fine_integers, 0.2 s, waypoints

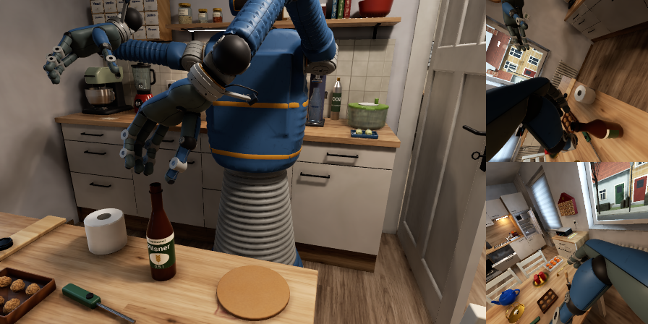R 602 -419 1266, 64 38 -67, 51 -86 0, 154, tips 26 -17 196, 37 167 199, 7 168 200, -22 168 194. L 819 -41 1043, 44 -15 -88, 33 95 0, 64, tips 27 -30 198, 37 -120 199, 7 -120 199, -22 -120 194. Camera 1413 344 1293, -91 -27 -32, -28 96 0
60154,-41891,126594,-25965,-7040,-11536,15360,2631,-1732,19637,3711,16702,19851,696,16783,19960,-2207,16841,19372,81877,-4069,104297,4403,26247,-1120,6436,2652,-2984,19794,3672,-12002,19941,725,-12016,19934,-2178,-12041,19378

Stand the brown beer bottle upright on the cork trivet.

60221,-41895,126545,-25969,-7049,-11542,15360,2630,-1731,19637,3712,16701,19851,695,16783,19960,-2208,16840,19372,82826,-4450,100915,4397,26239,-1116,5052,2653,-3496,19794,3673,-11491,19941,724,-11446,19934,-2178,-11182,19373
